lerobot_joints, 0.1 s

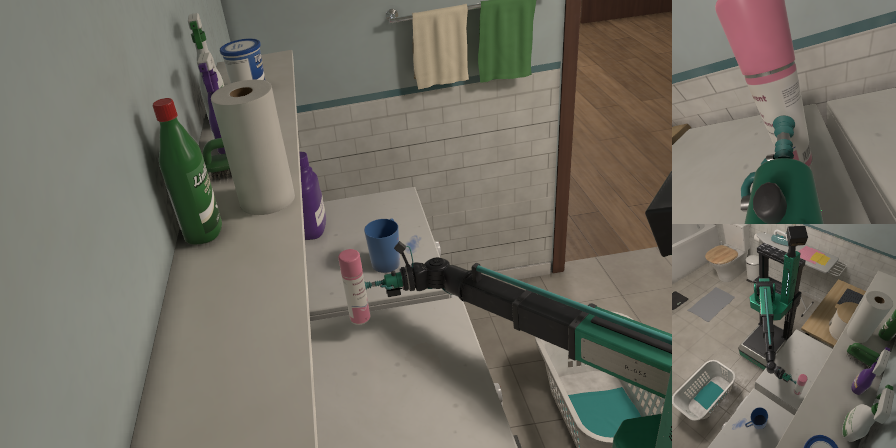R joints -39 86 125 135 93 -51 85, 620 660 1018, -1 100 0, 100 1 0, 0. Torso joints 571. Camera -701 678 2101, 83 2 -55, -8 -99 -15
{"j1.pos": -39.2, "j2.pos": 86.0, "j3.pos": 124.6, "j4.pos": 134.9, "j5.pos": 93.0, "j6.pos": -51.3, "j7.pos": 85.1, "grip.pos": 0, "t1.pos": 570.9}

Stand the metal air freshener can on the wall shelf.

{"j1.pos": -39.7, "j2.pos": 90.0, "j3.pos": 115.8, "j4.pos": 125.9, "j5.pos": 90.1, "j6.pos": -50.7, "j7.pos": 90.0, "grip.pos": 0, "t1.pos": 570.9}
